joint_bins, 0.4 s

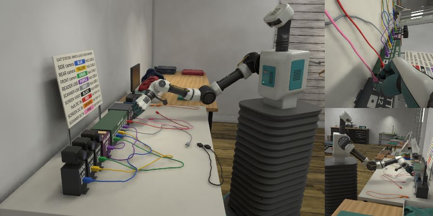R joints 49 19 63 41 -62 -87, 718 -363 852, 58 -31 -75, 47 88 0, 0, tips 17 38 124, 16 58 126, 7 45 63, -10 43 56, -22 42 51. Torso joints 283. Base. Camera 1161 979 1325, -40 -87 -28, -91 41 2

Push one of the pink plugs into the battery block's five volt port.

140 129 106 136 130 112 0 127 128 128 128 128 128 128 128 128 128 128 128 128 128 128 128 128 128 128
